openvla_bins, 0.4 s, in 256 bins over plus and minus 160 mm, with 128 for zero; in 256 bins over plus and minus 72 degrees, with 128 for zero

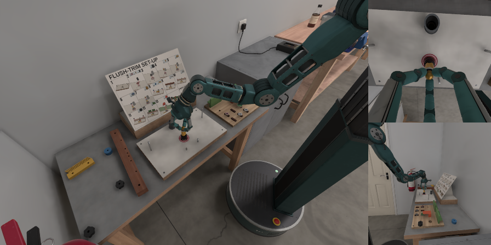R -4 23 824, 4 69 72, 98 -18 11, 15, tips 0 -16 152, 13 7 152, -14 8 152. Base. Camera 709, -5 -69 -72

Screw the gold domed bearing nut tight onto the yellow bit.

129 128 129 125 80 77 32 128 126 128 130 129 128 127 129 128 128 128 128
